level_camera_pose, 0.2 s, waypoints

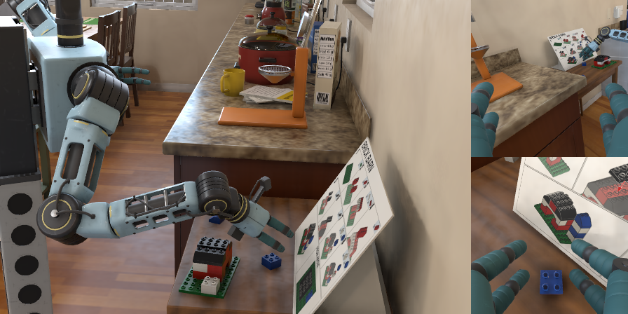R 104 609 1159, 61 64 46, 60 0 -80, 45, tips 18 -31 131, 19 30 131, -19 30 131, -19 -31 131. L -323 440 1843, 75 7 -65, -65 21 -73, 112, tips 19 66 131, 19 -66 131, -19 -66 131, -19 66 131. Base. Camera 682, 1 35 94, 100 -3 0
R526652540561564546560500420045t500500500i500500500m500500500r500500500 L419610711575507435435521427112t500500500i500500500m500500500r500500500 B500500500

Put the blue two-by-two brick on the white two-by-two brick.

R526659540561564546560500420045t500500501r500501500
